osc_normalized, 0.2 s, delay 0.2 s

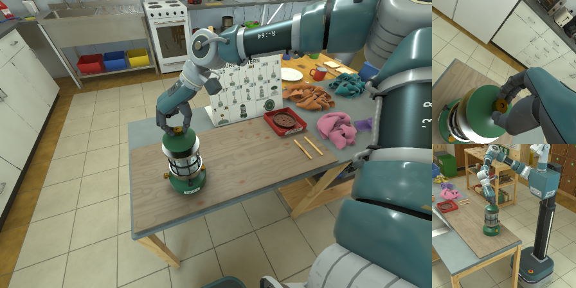R 505 -51 282, 1 0 -100, 8 100 0, 18, tips 17 30 124, 23 63 124, 6 63 124, -10 43 56, -22 42 51. Base. Head -20 48. Camera 125 -31 621, 63 -23 -74, -34 -94 0

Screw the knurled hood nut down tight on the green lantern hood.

[0.000, 0.000, 0.000, 0.000, 0.000, 0.000, 0.49, 0.001, -0.013, -0.002, 0.001, 0.007, 0.000, 0.001, 0.013, 0.000, 0.000, 0.000, 0.000, 0.000, 0.000, 0.000, 0.000, 0.000, 0.000, 0.000, 0.000]
